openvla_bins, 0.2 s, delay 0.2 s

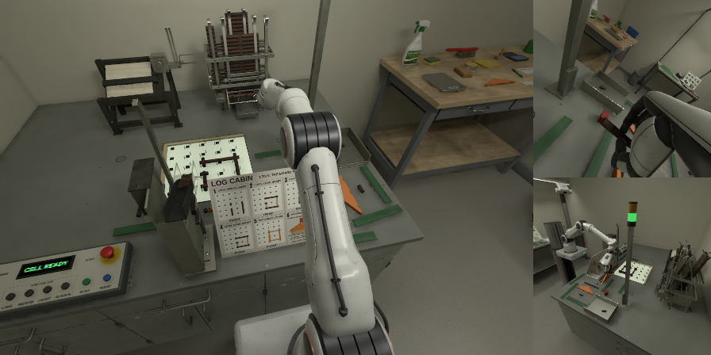R 145 -140 1045, 1 67 75, 98 -17 14, 3, tips 24 48 154, 26 80 156, 9 64 89, -15 61 79, -32 59 72. Base. Head -12 47. Camera 1641, 0 -68 -73

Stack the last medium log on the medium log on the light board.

128 128 128 128 128 128 0 128 128 128 128 128 128 128 128 128 128 128 128 128 128 128 128 129 128 128 128
